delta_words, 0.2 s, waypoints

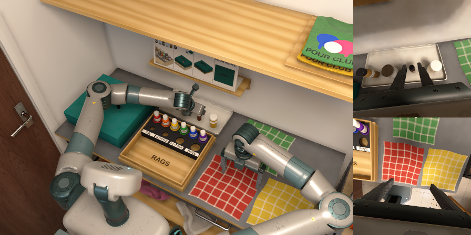R 162 1209 699, 0 100 0, 86 0 -51, 128. L 19 1330 1148, 29 82 49, 86 0 -51, 38. Base. Camera 1404, -5 77 64, 100 7 0

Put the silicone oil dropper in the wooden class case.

R right 0 L right 0 close 3 B500500500
